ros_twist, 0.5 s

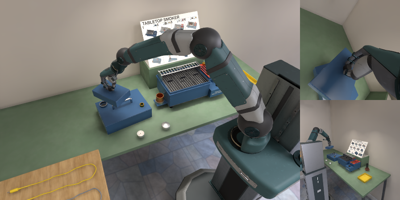R 447 -547 303, 0 0 -100, 56 -83 0, 15, tips 14 31 124, 23 61 125, 5 60 125. Base. Camera 590 259 960, -30 -66 -69, -90 44 -3

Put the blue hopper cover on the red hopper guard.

twist: {linear: {x: -0.004, y: -0.004, z: -0.001}, angular: {x: 0.00, y: 0.00, z: 0.00}}
gripper: {position: 0.000}
thumb: {thumb_x: 0.000, thumb_y: 0.000, thumb_z: 0.000}
index: {index_x: 0.000, index_y: 0.000, index_z: 0.000}
middle: {middle_x: 0.000, middle_y: 0.000, middle_z: 0.000}
cmd_vel: {linear: {x: -0.083, y: 0.002}, angular: {z: -0.107}}
